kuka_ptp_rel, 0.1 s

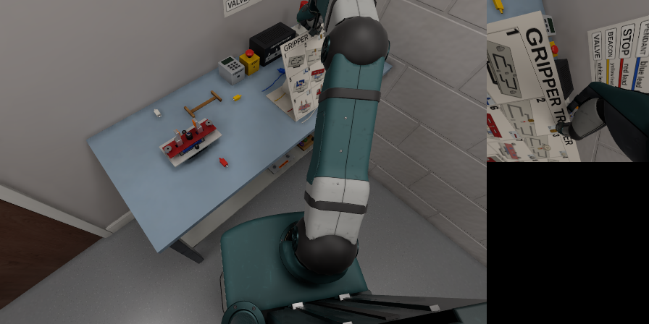R joints 15 45 61 30 -61, 785 -222 259, 19 -60 -78, 85 49 -17, 7, tips 16 31 124, 16 62 125, 7 43 74. Torso joints 597. Base. Camera 5 163 751, 48 -8 -87, -15 -99 0

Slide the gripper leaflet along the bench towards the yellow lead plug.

PTP_REL {A1 -0.02, A2 0.13, A3 -0.17, A4 0.05, A5 0.01}
GRIP(1.7)
SET_index({index_x 0.0, index_y -1.2, index_z 0.0})
